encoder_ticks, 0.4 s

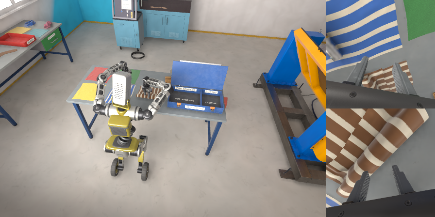R joints 123 33 -117 102 -65 78 96, 430 -133 56, 0 0 -100, -59 -81 0, 46. L joints 120 11 -125 51 -42 84 84, 568 98 123, 0 -17 -99, 81 -57 10, 50. Torso joints 232. Base. Camera -967 -460 1386, 68 7 -73, 13 -99 2
3446,2422,716,3212,1312,2932,3142,46,3409,2177,629,2629,1573,3006,3005,50,232,0,0,2048

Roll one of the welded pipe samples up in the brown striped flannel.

3447,2418,698,3219,1312,2913,3143,46,3410,2177,629,2628,1573,3007,3004,50,231,0,0,2048
